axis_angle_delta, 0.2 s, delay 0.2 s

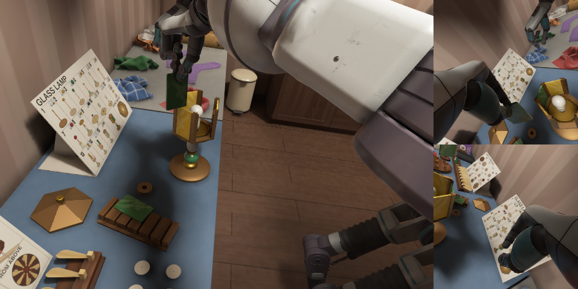R 801 -438 1069, 7 7 -100, 66 75 10, 3, tips 21 41 153, 24 75 155, 9 54 93. L 708 -70 1176, 7 -5 -100, -79 61 -9, 0, tips 21 -47 152, 25 -66 155, 9 -56 79. Base. Camera 618 588 1481, -4 -79 -61, -99 -6 14

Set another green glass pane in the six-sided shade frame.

right position: 0.0 0.0 0.0; gripper: 0.4; thumb: 0.0 0.0 0.0; index: 0.0 0.0 0.0; middle: 0.0 0.0 0.0
left position: -7.0 -5.7 -1.5; rotation: -0.05 0.02 -1.00 8.0; thumb: 0.2 -1.4 -0.5; index: 0.3 1.5 -0.6; middle: 0.0 0.0 0.0
base: 0.0 0.0 0.0
